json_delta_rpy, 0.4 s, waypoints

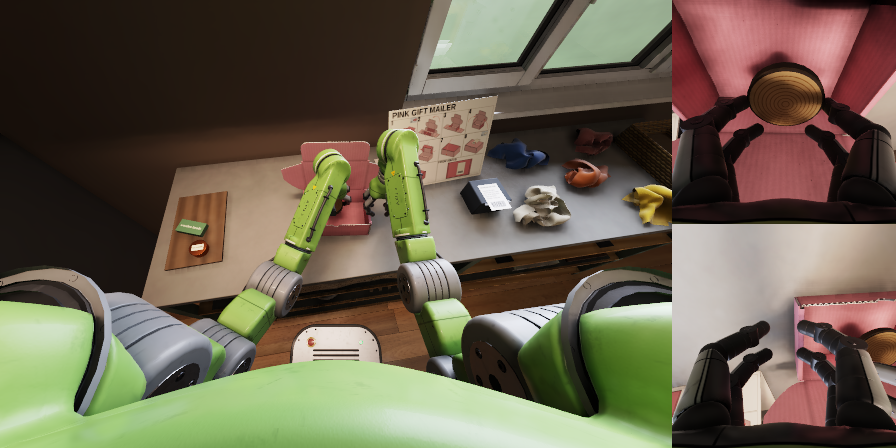R 508 -142 132, 0 0 -100, 1 100 0, 30, tips 19 -23 146, 18 23 146, -18 23 146, -18 -23 146. L 574 16 96, 33 2 -94, -3 100 1, 77, tips 18 48 146, 18 -45 147, -18 -33 146, -18 35 146. Base. Head 0 60. Camera 100 -1 744, 50 0 -87, 0 -100 0

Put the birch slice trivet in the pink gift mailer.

{"right": {"position": {"x": -0.1, "y": 0.3, "z": 0.0}, "rotation": {"roll": -0.2, "pitch": -0.2, "yaw": 0.5}, "grip": 0.24, "thumb": {"thumb_x": 0.0, "thumb_y": -0.3, "thumb_z": -0.2}, "index": {"index_x": 0.0, "index_y": 0.7, "index_z": 0.4}, "middle": {"middle_x": 0.0, "middle_y": 0.3, "middle_z": 0.1}, "ring": {"ring_x": 0.0, "ring_y": -0.4, "ring_z": 0.1}}, "left": {"position": {"x": 1.0, "y": -10.9, "z": -65.8}, "rotation": {"roll": -0.4, "pitch": -0.2, "yaw": -0.2}, "grip": 0.49, "thumb": {"thumb_x": 0.0, "thumb_y": -4.6, "thumb_z": 0.0}, "index": {"index_x": 0.0, "index_y": 8.5, "index_z": -0.2}, "middle": {"middle_x": 0.0, "middle_y": 0.4, "middle_z": 0.1}, "ring": {"ring_x": 0.0, "ring_y": -0.3, "ring_z": 0.1}}, "base": {"forward": 0.0, "left": 0.2, "turn_left": 0.0}}
